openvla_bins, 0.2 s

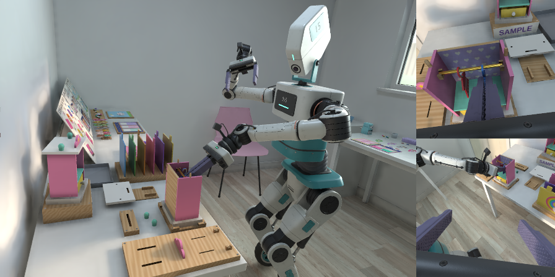R 156 -255 1339, -13 83 -55, -89 15 44, 128. L -76 141 959, -78 60 -15, -40 -30 87, 2. Base. Camera 1305, 9 -95 -29

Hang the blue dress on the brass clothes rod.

128 128 128 128 128 128 255 121 131 126 128 128 128 0 128 128 128
